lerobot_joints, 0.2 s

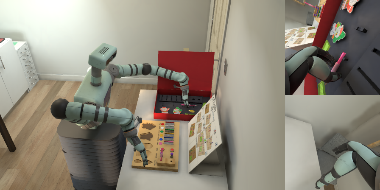R joints 35 143 -25 120 -100 70 -123, 400 -472 300, 0 0 -100, 64 -77 0, 81, tips 13 -10 103, 18 89 104, 3 90 105. L joints 65 57 -54 59 135 -70 -78, 638 297 19, 34 0 -94, 0 100 0, 26, tips 12 -20 104, 18 -59 105, 3 -58 105. Torso joints 197. Base. Camera 562 -1288 1266, -13 80 -59, 99 14 -4
{"right_j1.pos": 34.7, "right_j2.pos": 142.5, "right_j3.pos": -25.3, "right_j4.pos": 120.0, "right_j5.pos": -100.0, "right_j6.pos": 70.4, "right_j7.pos": -123.5, "right_grip.pos": 100, "right_thumb_x.pos": 12.6, "right_thumb_y.pos": -10.3, "right_thumb_z.pos": 103.3, "right_index_x.pos": 17.8, "right_index_y.pos": 89.0, "right_index_z.pos": 104.3, "right_middle_x.pos": 3.4, "right_middle_y.pos": 89.6, "right_middle_z.pos": 105.3, "left_j1.pos": 65.1, "left_j2.pos": 56.7, "left_j3.pos": -54.2, "left_j4.pos": 58.5, "left_j5.pos": 135.0, "left_j6.pos": -70.1, "left_j7.pos": -77.7, "left_grip.pos": 33, "left_thumb_x.pos": 12.3, "left_thumb_y.pos": -19.7, "left_thumb_z.pos": 104.3, "left_index_x.pos": 18.1, "left_index_y.pos": -58.6, "left_index_z.pos": 105.0, "left_middle_x.pos": 3.1, "left_middle_y.pos": -58.4, "left_middle_z.pos": 105.0, "t1.pos": 196.6, "forward.pos": 0.0, "left.pos": 0.0, "turn_left.pos": 0.0}

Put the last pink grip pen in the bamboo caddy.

{"right_j1.pos": 34.7, "right_j2.pos": 142.5, "right_j3.pos": -25.3, "right_j4.pos": 120.0, "right_j5.pos": -100.0, "right_j6.pos": 70.4, "right_j7.pos": -123.5, "right_grip.pos": 100, "right_thumb_x.pos": 12.6, "right_thumb_y.pos": -10.3, "right_thumb_z.pos": 103.3, "right_index_x.pos": 17.8, "right_index_y.pos": 89.0, "right_index_z.pos": 104.3, "right_middle_x.pos": 3.4, "right_middle_y.pos": 89.6, "right_middle_z.pos": 105.3, "left_j1.pos": 65.1, "left_j2.pos": 56.7, "left_j3.pos": -54.3, "left_j4.pos": 58.5, "left_j5.pos": 134.9, "left_j6.pos": -70.0, "left_j7.pos": -77.7, "left_grip.pos": 23, "left_thumb_x.pos": 12.3, "left_thumb_y.pos": -24.7, "left_thumb_z.pos": 104.3, "left_index_x.pos": 18.1, "left_index_y.pos": -54.6, "left_index_z.pos": 105.0, "left_middle_x.pos": 3.1, "left_middle_y.pos": -54.4, "left_middle_z.pos": 105.0, "t1.pos": 196.6, "forward.pos": 0.0, "left.pos": 0.1, "turn_left.pos": 0.0}
